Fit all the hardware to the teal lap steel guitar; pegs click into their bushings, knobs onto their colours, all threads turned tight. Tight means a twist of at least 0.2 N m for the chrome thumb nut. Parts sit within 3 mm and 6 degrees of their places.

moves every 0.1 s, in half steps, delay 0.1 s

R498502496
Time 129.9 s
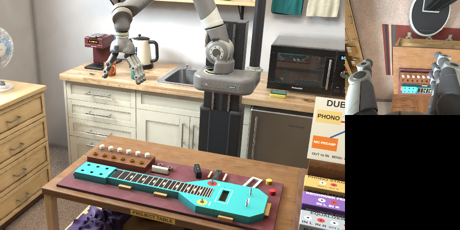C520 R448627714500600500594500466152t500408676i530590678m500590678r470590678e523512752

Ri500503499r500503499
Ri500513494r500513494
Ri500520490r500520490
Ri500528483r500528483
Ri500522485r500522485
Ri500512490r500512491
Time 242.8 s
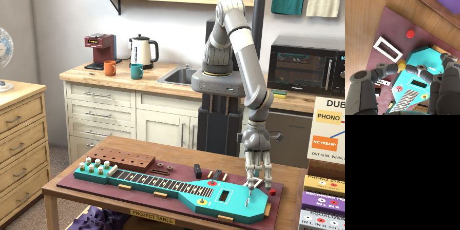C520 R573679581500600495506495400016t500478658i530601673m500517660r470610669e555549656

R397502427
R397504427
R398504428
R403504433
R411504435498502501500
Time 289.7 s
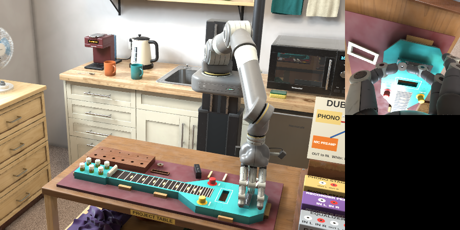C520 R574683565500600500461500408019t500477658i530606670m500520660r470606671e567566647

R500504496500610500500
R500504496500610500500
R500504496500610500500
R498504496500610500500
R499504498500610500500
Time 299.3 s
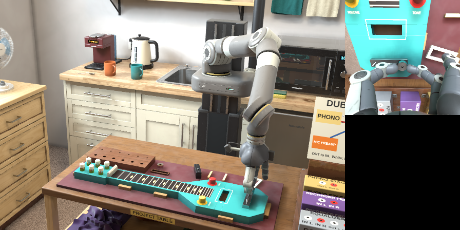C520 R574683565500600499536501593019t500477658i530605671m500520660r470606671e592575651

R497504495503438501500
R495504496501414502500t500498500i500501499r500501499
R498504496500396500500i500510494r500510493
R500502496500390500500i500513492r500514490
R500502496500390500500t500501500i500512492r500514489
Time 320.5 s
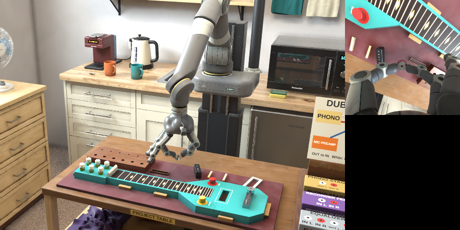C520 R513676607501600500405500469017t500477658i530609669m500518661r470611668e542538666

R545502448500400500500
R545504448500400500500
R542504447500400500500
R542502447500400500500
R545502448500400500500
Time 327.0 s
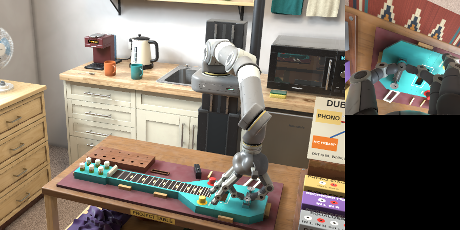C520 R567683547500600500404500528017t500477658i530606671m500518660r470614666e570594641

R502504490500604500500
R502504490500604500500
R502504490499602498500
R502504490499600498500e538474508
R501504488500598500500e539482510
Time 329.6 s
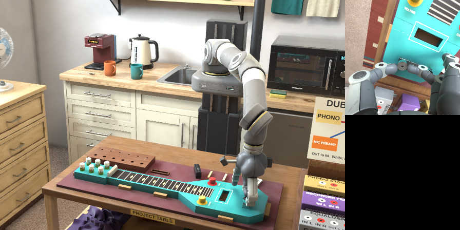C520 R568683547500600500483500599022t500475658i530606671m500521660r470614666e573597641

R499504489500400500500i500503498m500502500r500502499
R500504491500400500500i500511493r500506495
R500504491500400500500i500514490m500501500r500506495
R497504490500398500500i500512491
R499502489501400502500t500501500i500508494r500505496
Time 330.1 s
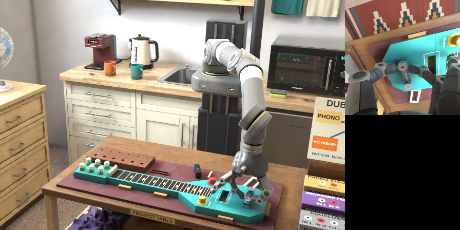C520 R567683547500600499409500542025t500475658i530618662m500522660r470617664e571595641

R499502489501400502500i500505496r500505496
R500504491500400500500i500503497r500505496
R500504491500400500500i500501499r500505495
R498504492500400500500i500504496
R499502489500400500500i500503497r500504496
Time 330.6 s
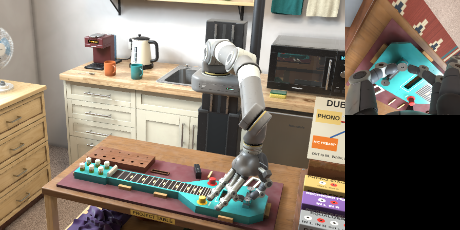C520 R568683547500600499414499450024t500476658i530621660m500522660r470621661e568593641

R499502489501400502500i500505496
R499504489501400502500
R500504491500400500500
R500504491500400500500i500503497
R500502491501400502500r500505496
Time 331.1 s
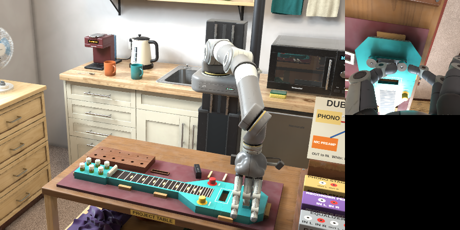C520 R568683547500600498492498400024t500476658i530624658m500522660r470621660e566592641

R498504492501400502500
R499504489501400502500
R500504491501400502500r500501499
R500504491502400499500
R498504492502398499500
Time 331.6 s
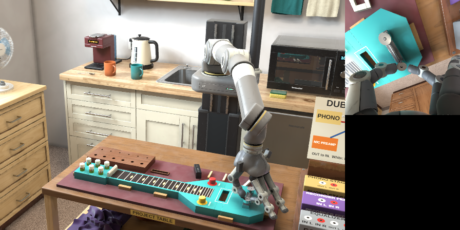C520 R568683547500600499571499430024t500475658i530622659m500522660r470625656e564592641

R497504490501400502500
R500504491501400502500
R500504491500400500500
R499504489500400500500
R497502490500400500500
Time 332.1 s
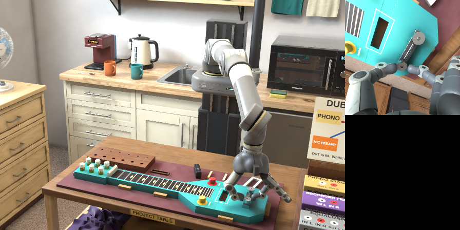C520 R568683547500600499596500528024t500475658i530622659m500522660r470625656e561593641

R500504491501400502500
R500504491501410502500
R500504491500448500500
R499504489500484500500
hold
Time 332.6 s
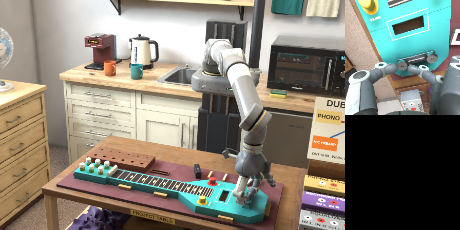C520 R568683547500600499561501579024t500475658i530622659m500522660r470625656e560593641

hold
R498504492502504499500t500505500i500502498m500495500
R498504492502510499500
R499504489500530500500m500495500
R499504489500550500500t500500499m500499499
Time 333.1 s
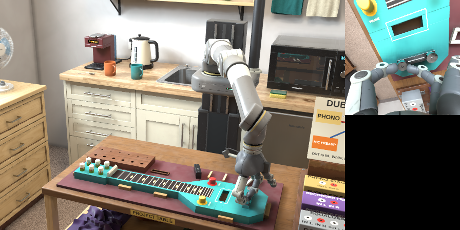C520 R568683547500600500570500572019t500478659i530621660m500520661r470625656e560593641

R499504489500574500500t500501498i500501499m500495498r500496503
R499506489500592500500i500498502r500493506
R499504489500600500500t500502498i500496503r500493506
R499504489499602498500i500496503m500496498r500492506
R499504489501600497500i500496503r500492506
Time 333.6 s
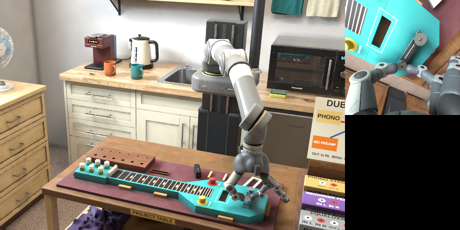C520 R568683547500600499600500505019t500477658i530618663m500519660r470619662e562593641

R499504489502600499500i500494504r500492506
R499504489500602500500i500494504r500492505
R500504491500602500500
R500504491500600500500i500495503r500496502
R499504489500600500500i500495503r500498501
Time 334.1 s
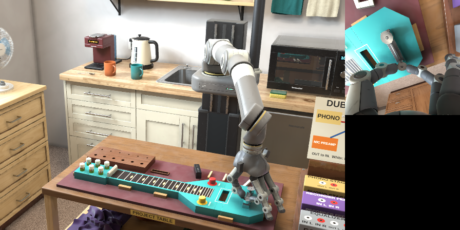C520 R568683547500600499552499415019t500477658i530610668m500519660r470607670e564593641

R499504489499600498500
R500504491499602498500
R500504491502602499500
R502504490502602499500e524472508
R497504490500602500500e528466506
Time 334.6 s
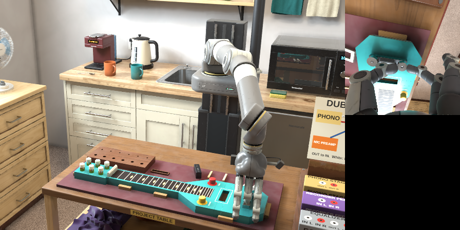C520 R568683547500600499468499405019t500477658i530607670m500519660r470606670e566593641

R497504490500600500500
R498504492500600500500
R498504492499602498500i500499501
R500504491499602498500
R500504491500600500500
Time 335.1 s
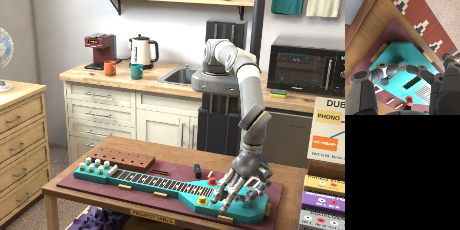C520 R567683547500600499402500483018t500478657i530606671m500519660r470606670e569594641

R500504491500600500500
R500504491500602500500
R500504491502600499500
R500504491502600499500
R502504490500602500500
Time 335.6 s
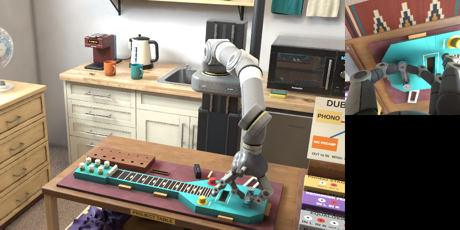C520 R567683547500600500430500571018t500478657i530606671m500519660r470606670e571596641

R502504490500602500500
R502504490499600498500m500496498
R502504490500600500500t500501500
R502504490500602500500
R501504488500592500500
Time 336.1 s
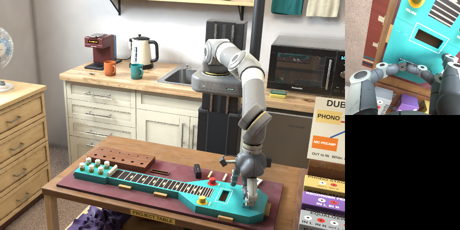C520 R568683547500600500519500598018t500478657i530606671m500519659r470606670e573597641

R499502489500554500500
hold
hold
hold
R499504489500496500500m500498500
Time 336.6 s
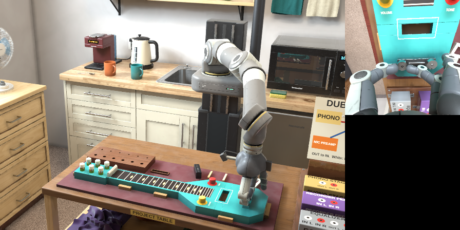C520 R568683547500600500542500591018t500478658i530606671m500519660r470606670e574597642

R499504489500488500500t500499500m500501500
R499504489500468500500t500498500m500502500
R497504490501444502500t500497500m500502500
R497504490501422502500
R497504490500408500500
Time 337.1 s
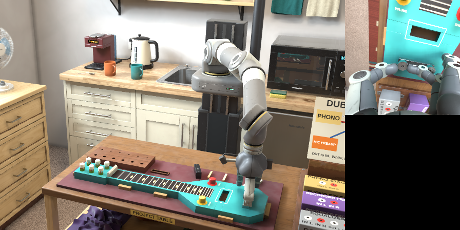C520 R568683547499600499502501600022t500476658i530606671m500521660r470606670e573597641

R498504492502402499500
R500504491503400501500
R500504491500400500500i500509494r500509494
R500504491500400500500i500514490m500501500r500513491
R497502490500398500500i500513490r500512492
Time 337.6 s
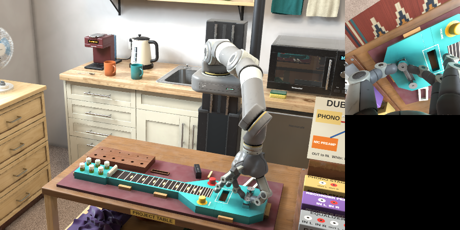C520 R568683547500600499419500559023t500475658i530612667m500522660r470613666e571595641

R499504489500398500500i500509493r500509493
R499504489500400500500i500506495r500506495
R500504491501400502500i500505496r500505496
R497504490501400502500
R499504489500400500500i500502498
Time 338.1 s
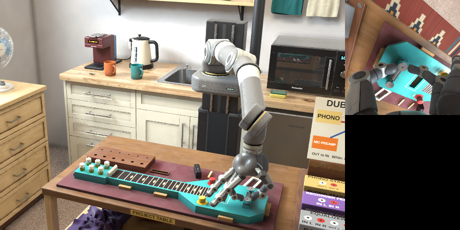C520 R567683547499600499406499467024t500475658i530623658m500522660r470624658e568594641

R500502491500400500500r500501499
R500502491500400500500
R499502489500400500500
R499504489501400502500
R500504491501400502500
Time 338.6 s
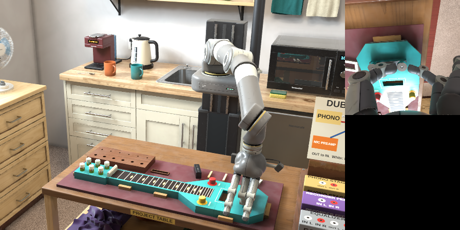C520 R568683547500600499474499403024t500475658i530624657m500522660r470625657e566593641

R500504491500400500500
R497504490500400500500
R498504492501400502500
R500504491501400502500
R500504491501400502500
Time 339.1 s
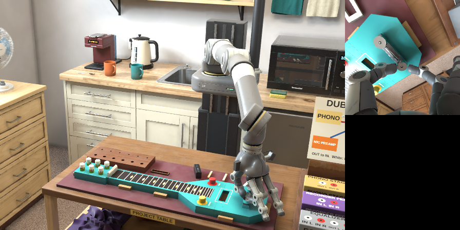C520 R568683547500600499557499418024t500475658i530624657m500522660r470625657e564592641

R498504492501400502500
R500504491503400501500
R500504491502400499500
R499506489500400500500
R497502490500400500500
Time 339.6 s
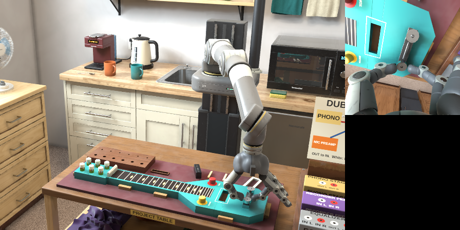C520 R568684547501600499600500510024t500475658i530624657m500522660r470625657e561593641

R500502491501400502500
R500504491501400502500
R499504489500410500500
R497504490500448500500
hold
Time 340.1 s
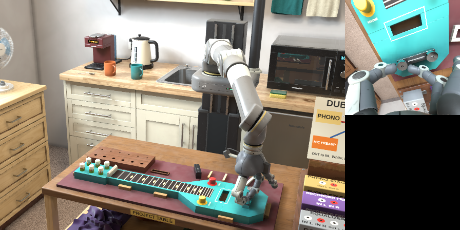C520 R568683547500600499562500579024t500475658i530624657m500522660r470625657e559593641

hold
hold
R500504491500504500500t500505500m500495500
R500504491500510500500
R499502489502528499500m500495500
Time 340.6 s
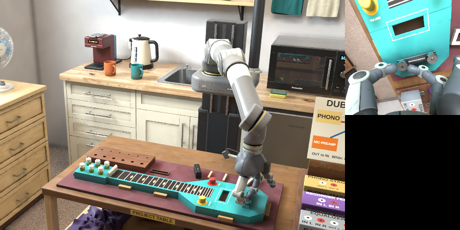C520 R568683547500600499563501578020t500477658i530624657m500520660r470625657e560593641

R499504489502550499500t500499500m500499499
R499506489500574500500t500501498i500496504m500496497r500495504
R499506489500592500500i500494505r500493506
R499504489500600500500t500503499i500493506m500496499r500493506
R499504489500602500500i500492506r500492506
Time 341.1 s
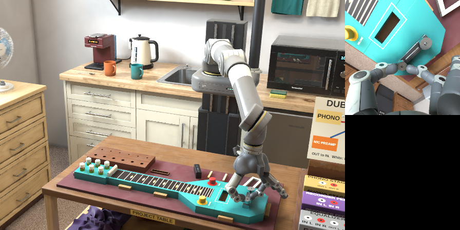C520 R568684547500600500599500515018t500477657i530619661m500518659r470619661e561593641

R499502489499600498500i500492506r500492506e515458503
R499504489501600497500t500503499i500492506r500492506
R500504491502602499500i500492505r500492505
R500504491500602500500m500497499r500494504
R500504491500600500500i500496502
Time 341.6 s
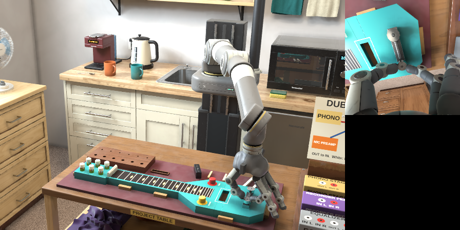C520 R568683547500600499568499426017t500478658i530608670m500518660r470608670e564593641

R500504491500600500500i500498501r500498501
R500504491499602498500t500503498m500496498
R500504491499602498500
R500504491502600499500
R502504490502600499500
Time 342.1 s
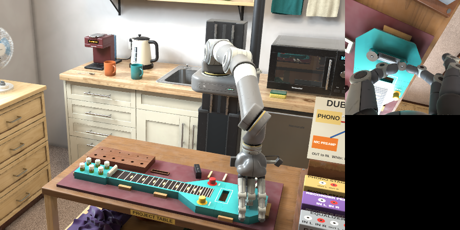C520 R567683547500600499478499403017t500478658i530606670m500518660r470605671e566593641

R501504488500602500500
R502504490500602500500
R502504490500600500500
R500504491499600498500
R500504491499600498500
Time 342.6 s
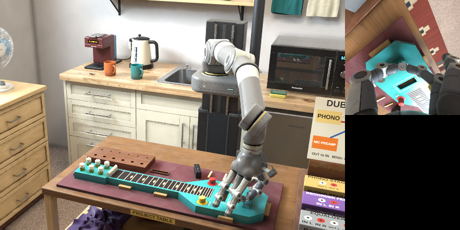C520 R567683547500600499407500464018t500478658i530606670m500519660r470606671e568593641

R502504490500600500500
R502504490502602499500
R502504490502602499500
R499506489500602500500
R499506489500602500500
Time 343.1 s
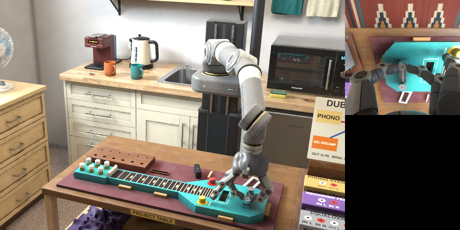C520 R567683547500600500417500556018t500478657i530606670m500519660r470606671e570595641

R500504491500600500500
R502504490500600500500e537476506
R502504490500602500500
R501504488500602500500
R499504489499600498500
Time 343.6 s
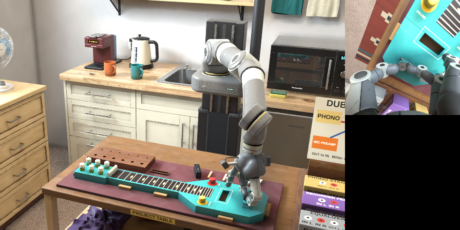C520 R568683547500600500500500600017t500479657i530606670m500519660r470606671e573597641

R499504489499590498500
R501504488500554500500
hold
hold
R500504491500500500500
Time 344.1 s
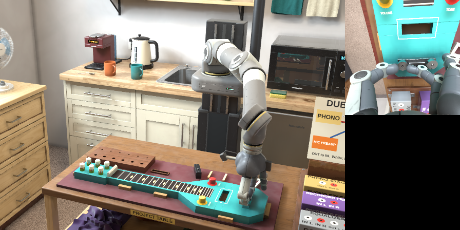C520 R568683547500600499543501590017t500479657i530606670m500519660r470606671e574598642

hold
hold
hold
hold
R499504489500494500500t500501500m500497499
R499504489500486500500t500501500m500499500
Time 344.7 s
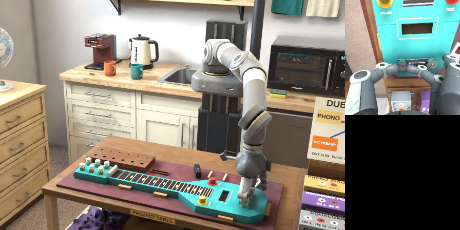C520 R568683547500600499541501591017t500478657i530606670m500519660r470606671e574597642

R499504489501466502500t500498500m500501500
R499506489501444502500t500497500m500503500
R497506490502422499500
R495504491502408499500
R495504491500402500500
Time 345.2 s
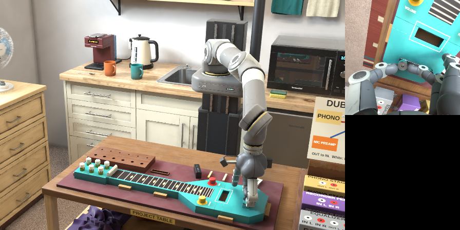C520 R568684547500600500483500599023t500476658i530606670m500522661r470606671e572597641

R500502491500400500500i500505497r500505497
R500502491501400502500i500512492r500512492
R497504490501398502500i500513491r500514491
R497504490500400500500i500512491r500512491
R499504489500400500500i500508494r500508494
